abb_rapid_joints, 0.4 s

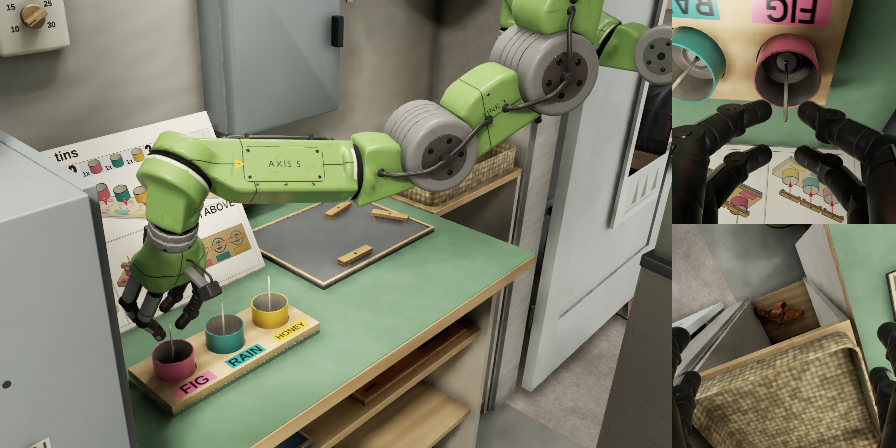R joints -8 -40 92 57 126 140 55, 426 -150 209, 0 0 -100, 20 98 0, 126, tips 18 -74 147, 18 74 147, -18 74 147, -18 -74 147. L joints 71 3 44 50 49 -106 -115, 309 649 97, 31 5 -95, -21 98 -1, 17, tips 18 17 147, 18 -16 147, -18 -16 146, -18 16 146. Torso joints 810. Base. Camera -443 909 624, 72 -53 -45, -59 -81 1
T_ROB_R: MoveAbsJ [-7.7,-39.8,92.3,56.7,125.7,140.3,55.0], vmax, fine, tool0;
T_ROB_R: g_MoveTo 126.1;
T_ROB_R: Set_thumb [18.4,-73.8,146.7];
T_ROB_R: Set_index [18.4,73.7,146.7];
T_ROB_R: Set_middle [-18.4,73.7,146.7];
T_ROB_R: Set_ring [-18.4,-73.7,146.7];
T_ROB_L: MoveAbsJ [71.0,2.8,43.7,49.7,49.4,-105.6,-115.1], vmax, fine, tool0;
T_ROB_L: g_MoveTo 17.2;
T_ROB_L: Set_thumb [18.3,16.7,146.6];
T_ROB_L: Set_index [18.4,-16.5,146.5];
T_ROB_L: Set_middle [-18.4,-16.5,146.2];
T_ROB_L: Set_ring [-18.4,16.1,146.1];
Set_torso [809.8];
Set_base [0.0,0.0,0.0];

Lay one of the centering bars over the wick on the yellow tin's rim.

T_ROB_R: MoveAbsJ [-7.7,-39.6,91.7,56.8,126.0,139.9,55.3], vmax, fine, tool0;
T_ROB_L: MoveAbsJ [65.3,-8.5,52.4,61.2,52.7,-116.7,-99.8], vmax, fine, tool0;
T_ROB_L: g_MoveTo 28.2;
T_ROB_L: Set_thumb [18.3,22.2,146.9];
T_ROB_L: Set_index [18.4,-22.1,146.8];
T_ROB_L: Set_middle [-18.4,-22.0,146.7];
T_ROB_L: Set_ring [-18.4,21.6,147.1];
Set_torso [812.1];
